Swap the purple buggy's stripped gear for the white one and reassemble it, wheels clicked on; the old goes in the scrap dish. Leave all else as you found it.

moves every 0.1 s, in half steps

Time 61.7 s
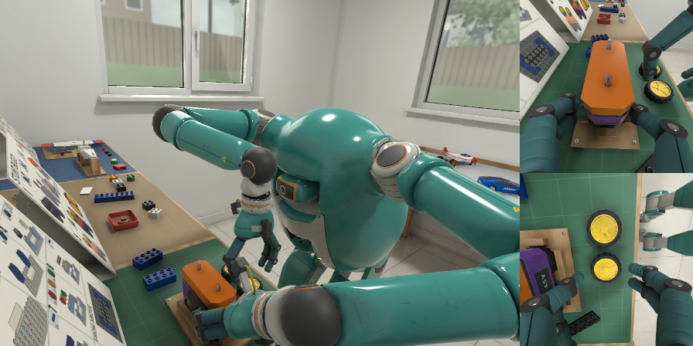C518 R500599389499600500578501562062t500460645i512539646m488539646e446533439 L487601359449557564578500563045t500532645i512469646m488470646e591549325

hold
hold
R499514498
R497526497
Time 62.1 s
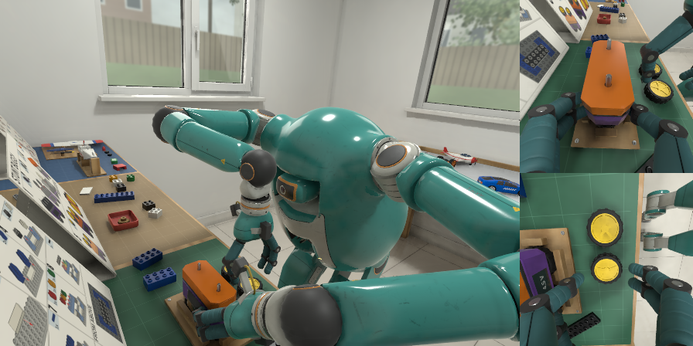C518 R499601389499600500578500562062t500460645i512539646m488539646e446534439 L487601359449557564578500563045t500532645i512469646m488470646e591549325

R497530497
R499528498
R501526498
R498524499
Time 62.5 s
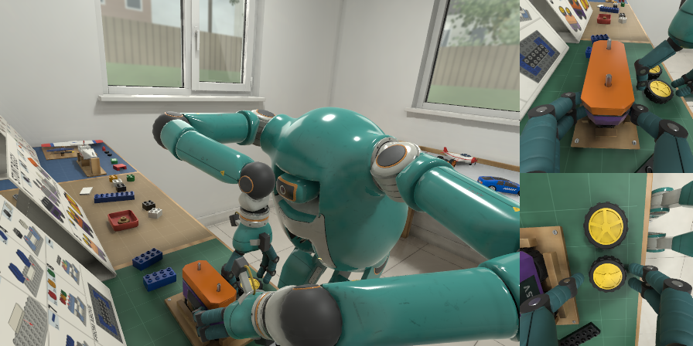C518 R499607389499600500578500562062t500460645i512539646m488539646e446537438 L487601359449557564578500563045t500532645i512469646m488470646e591549325

R498514499
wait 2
R500500500
Rt500504500i500496500m500496500
Rt500505500i500495500m500495500
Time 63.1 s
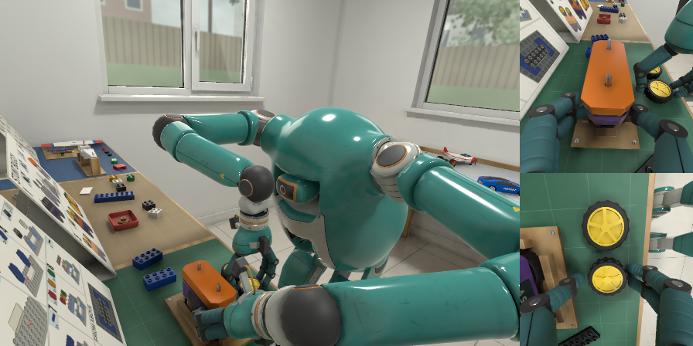C518 R499608389499600500578500562060t500461645i512538646m488538646e446538438 L487601359449557564578500563045t500532645i512469646m488470646e591549325

Rt500505500
Rt500505500i500495500m500495500
Rt500505500i500495500m500495500
Rt500505500i500495500m500495500
